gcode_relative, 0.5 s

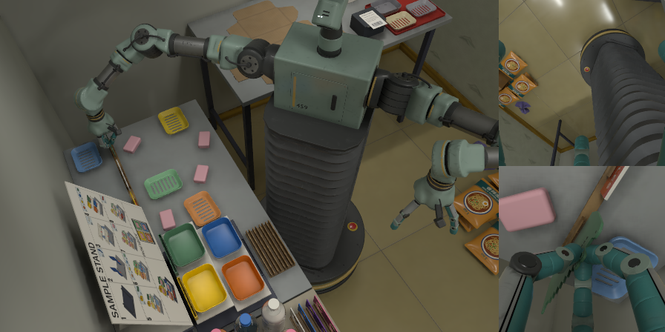R 264 -735 87, 0 0 -100, 76 -65 0, 0, tips 0 -8 146, 6 4 145, -5 4 146. L 343 358 379, 0 1 -100, 72 -70 -1, 142, tips 0 82 147, 71 -41 147, -71 -41 147. Base. Camera 1030 209 1419, -52 -25 -82, -38 92 -4

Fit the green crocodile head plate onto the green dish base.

T1 G91 G1 X45.4 Y106.4 Z48.4 A0.0 B0.0 C0.0 S24.1
T2 G91 G1 X-0.1 Y0.3 Z-0.1
